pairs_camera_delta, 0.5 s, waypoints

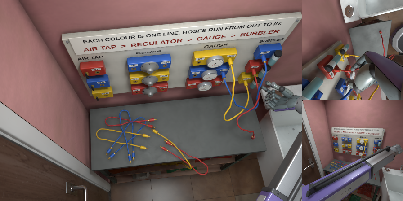R 448 -55 1028, -72 -63 28, 0 40 92, 10, tips 15 27 122, 15 68 123, 7 36 86, -8 32 78, -18 32 71. Base. Camera 1277, 0 -40 -92

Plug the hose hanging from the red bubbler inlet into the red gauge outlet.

position x=+21 y=+36 z=-1 rotation rx=+6.2 ry=+5.4 rz=-7.0 grip=-6 thumb thumb_x=+0 thumb_y=+7 thumb_z=-1 index index_x=+0 index_y=-4 index_z=+0 middle middle_x=+0 middle_y=+0 middle_z=-1 ring ring_x=+0 ring_y=-1 ring_z=-2 little little_x=+0 little_y=+0 little_z=+0 | base forward=+0 left=+0 turn_left=+0.0
